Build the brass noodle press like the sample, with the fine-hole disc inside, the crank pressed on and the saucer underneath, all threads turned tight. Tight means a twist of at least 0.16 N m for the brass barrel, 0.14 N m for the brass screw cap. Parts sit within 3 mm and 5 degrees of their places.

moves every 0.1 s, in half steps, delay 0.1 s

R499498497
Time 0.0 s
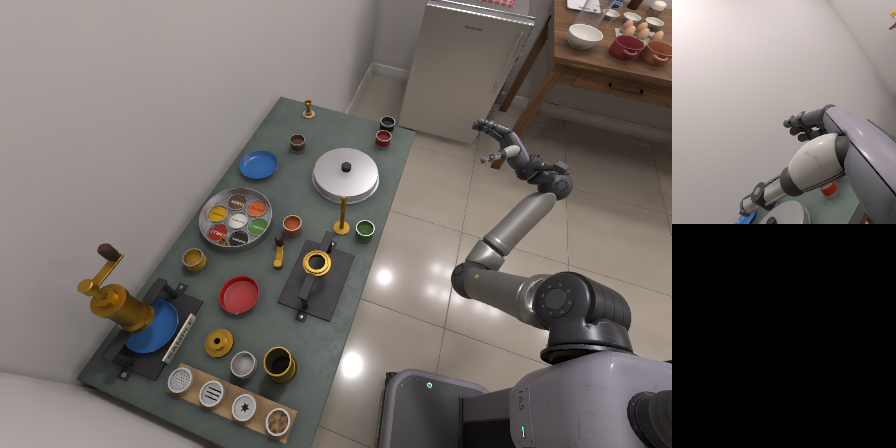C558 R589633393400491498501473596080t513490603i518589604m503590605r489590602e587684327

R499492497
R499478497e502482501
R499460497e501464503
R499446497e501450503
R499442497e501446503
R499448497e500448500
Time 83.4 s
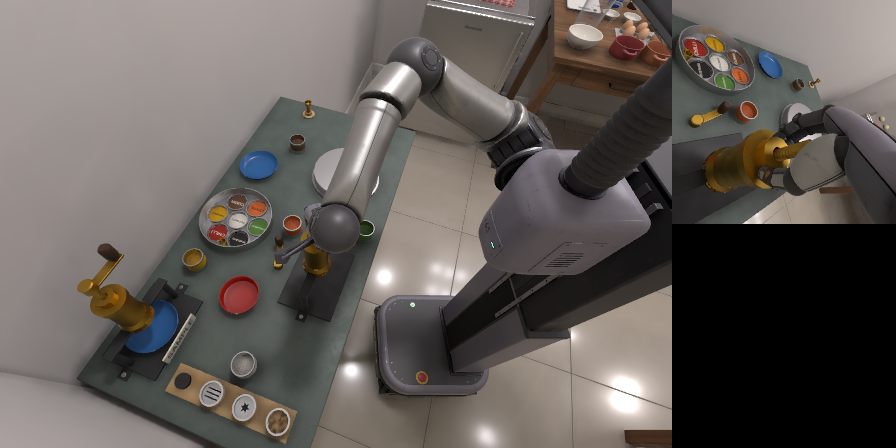C558 R494644332500600500496500600028t512519604i520559605m505559605r492536547e534577369

R501500496499638502500
R501500496499638502500
R501500498500636500500
R501500498500636500500
R501500498500638500500
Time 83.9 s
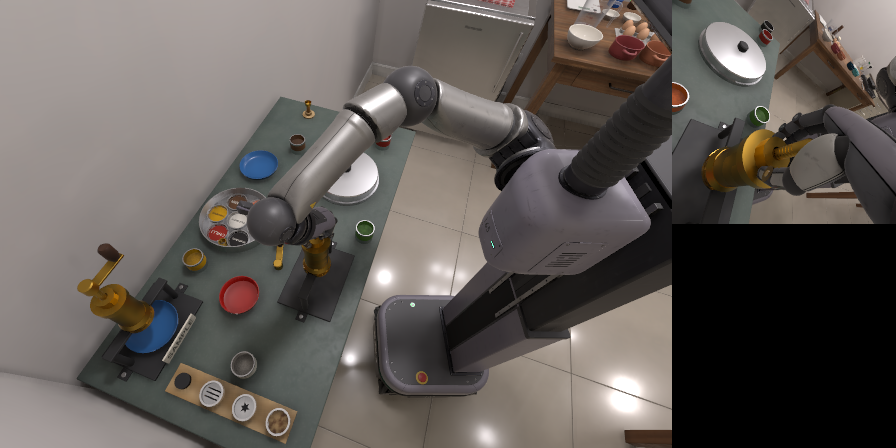C558 R494644332499600500583501556027t513519604i520559605m505559605r492536547e531584363

R500500500500638500500e483528568
R500500500500638500500e485534601
R500500500500638500500e491540625
R500500500500640500500e503542638
R500500500500640500500e521532638
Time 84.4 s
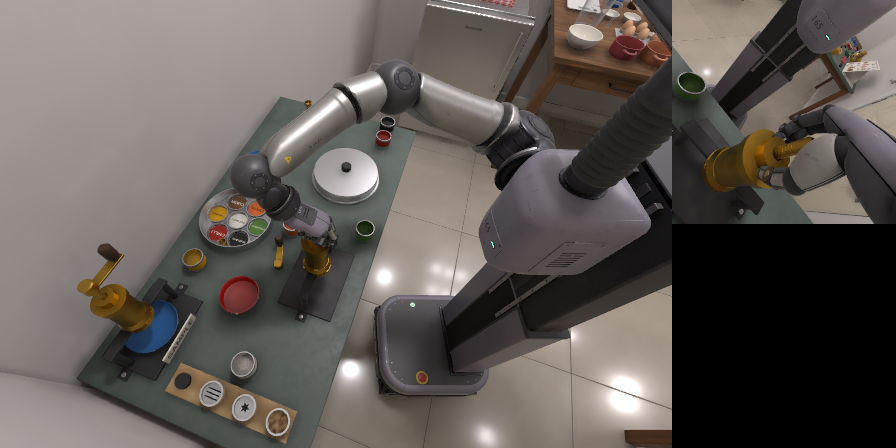C558 R494644332499600502591502458027t512519604i520559605m505559605r492536547e529591383

R499498502498640499500
R501498503497638501500
R502498501499638502500
R502498501499638502500
R502498501499638502500
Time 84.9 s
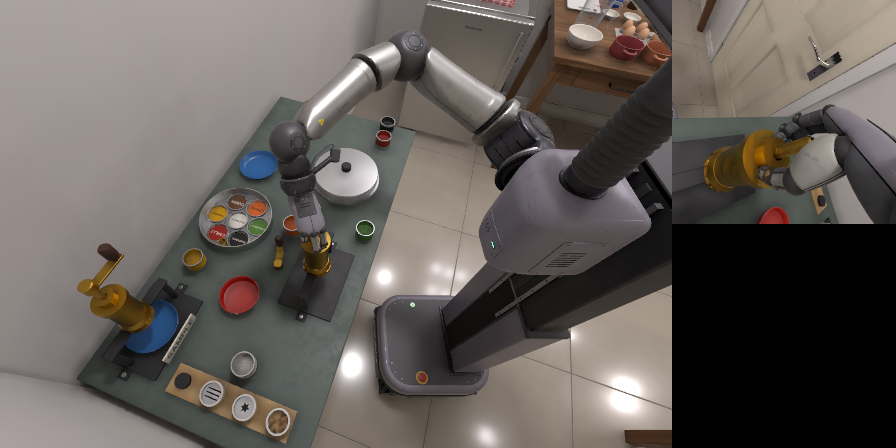C558 R494644332501600503511502401027t512519604i520559605m505559605r492536547e539587406

R503498499497626501500e570392496
R505500498497614501500
R506500496497600501500
R505500498499590502500
R504498501501578503500
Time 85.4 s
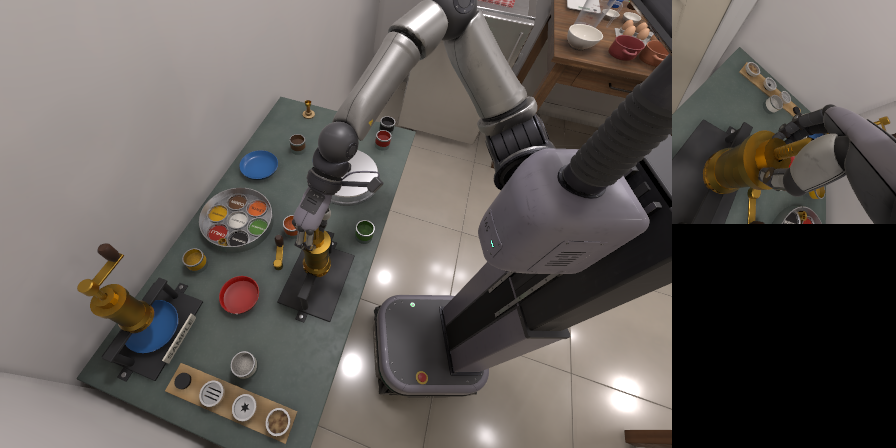C558 R494644332503600499434501425028t509518604i520558605m505559605r492536547e553561393

R501498503503552503500
hold
hold
hold
hold
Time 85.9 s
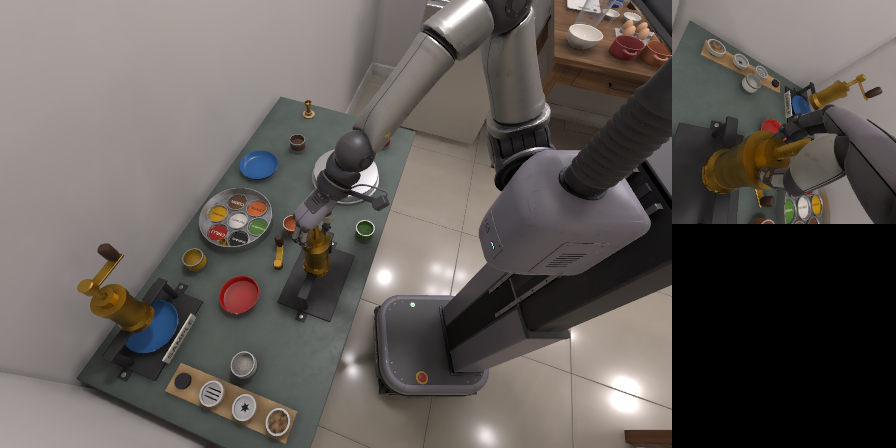C558 R494644332501600500418501442028t511518604i520559605m505559605r492536547e559553378

Rt504521494i498489497m500490497
Rt502510498i499495499m500496499
Rt500499500i500501500m500501500
Rt500498500i500502500m500502500
R503500499t500497500i500502500m500503500
Rt500496500i500503500m500503500
Rt500492500i500509500m500509500r500499503
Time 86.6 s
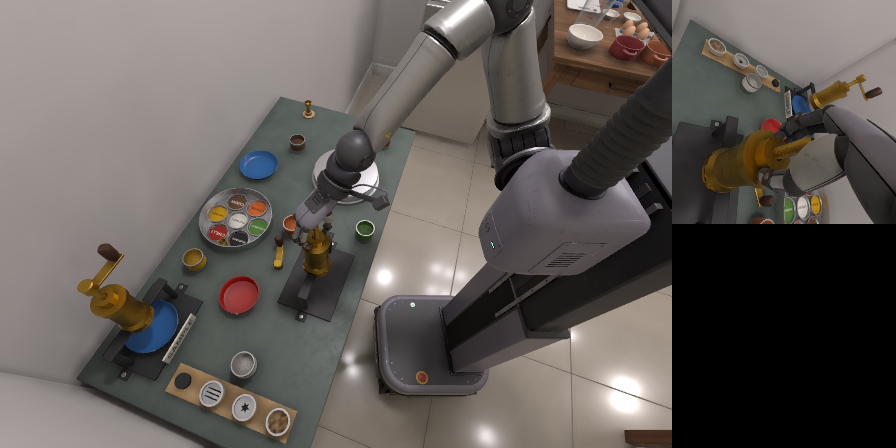C558 R494644333501600500418501442033t512516604i520562605m505562605r492536547e559553378

Rt501493500r500499504
Ri500505500m500506500r500499504
Rt501498500r500499505
Rr500499504
R501498496500480500500r500499504
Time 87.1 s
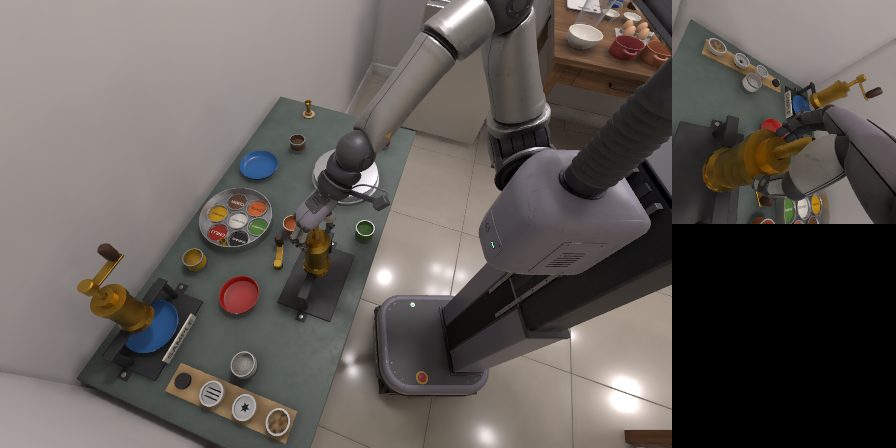C558 R494644333501600500418501442048t512509604i520569605m505570605r492535552e559553378

R501498496499450502500
R501500496499416502500
R500500500499390502500
R497498503499374502500e417658625
R495498507499368502500e418662576
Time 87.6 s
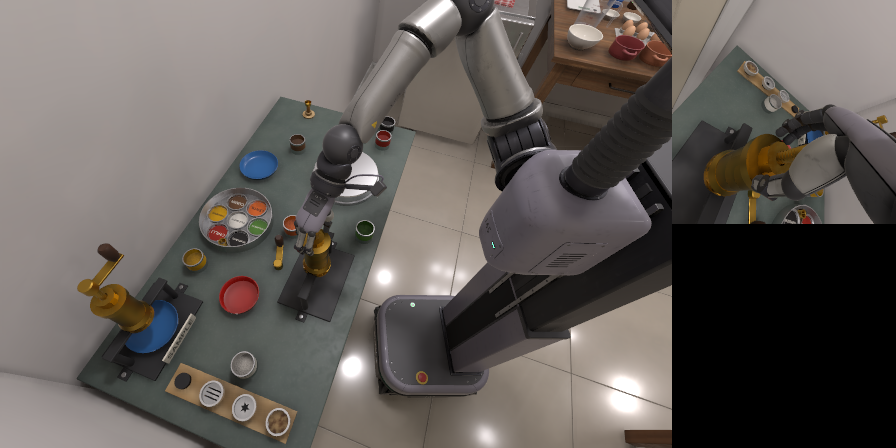C558 R495645331501600501458501409049t512508604i520569605m505570605r492534555e547572402

R495498507500364500500e423634516
R500500504500362500500
R503498499498360499500
R506498496499360497500
R506498496499360497500
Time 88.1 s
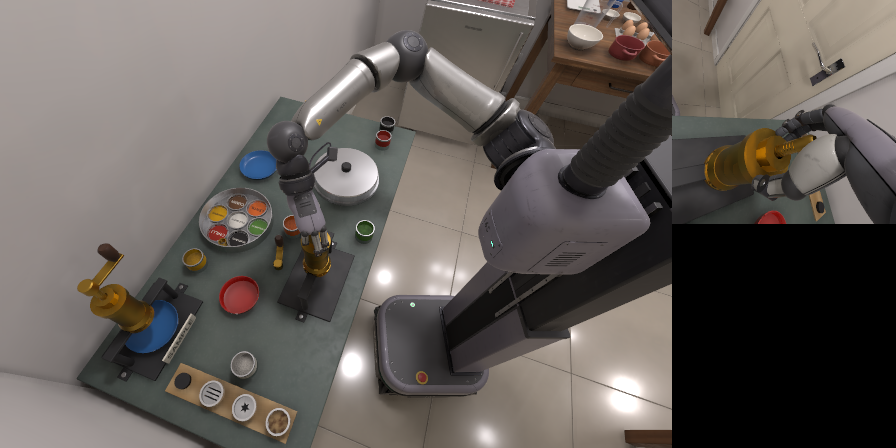C558 R493644333499600501554501416049t512508604i520569605m505570605r492534555e532592396

R505500498501360498500
R503498497500360500500
R503498497502360501500
R503496497502360501500e497482405
R503498497502360501500e510460418
